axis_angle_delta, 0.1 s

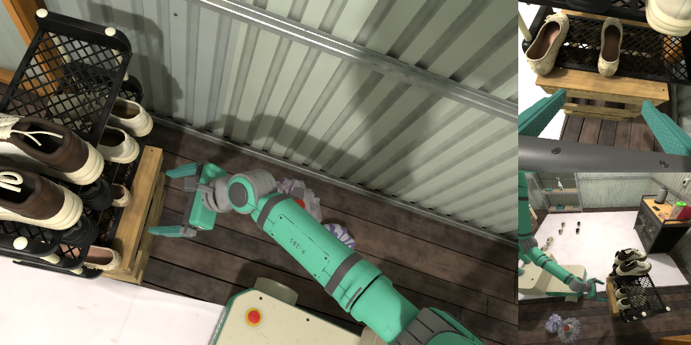R 384 -236 459, 61 12 -78, 20 -98 0, 128. Camera 235 -17 1355, -2 -39 -92, -91 -38 18

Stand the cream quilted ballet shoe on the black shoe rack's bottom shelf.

position: -0.7 -0.2 0.4; rotation: -0.08 0.96 0.26 0.9
